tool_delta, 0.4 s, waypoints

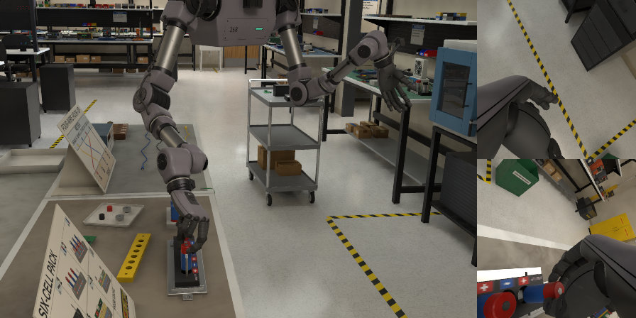R -117 576 1158, -24 92 -30, 79 1 -61, 19, tips 15 30 124, 22 64 125, 5 64 125, -12 43 56, -28 41 51. L 590 283 1730, 53 58 -61, -13 -66 -74, 96, tips 15 12 123, 26 -105 124, 5 -106 125, -16 -106 122, -40 -102 103. Base. Camera 672, 1 29 96, 100 -2 0

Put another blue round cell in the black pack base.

R501500502500500500486t501510498i500496499m500494498r500500500l500499501 L500500500500500500500t500500500 B500500500
